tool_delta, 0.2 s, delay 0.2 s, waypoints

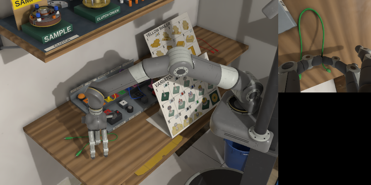R -222 1214 1137, -9 99 -13, 30 -10 -95, 0, tips 0 -18 158, 30 94 176, 0 2 160, -30 95 176. Base. Camera 2116, -1 63 78, 100 1 0

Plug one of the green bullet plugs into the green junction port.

R523489521500504498500t500507497i500501500m500492495r500501500
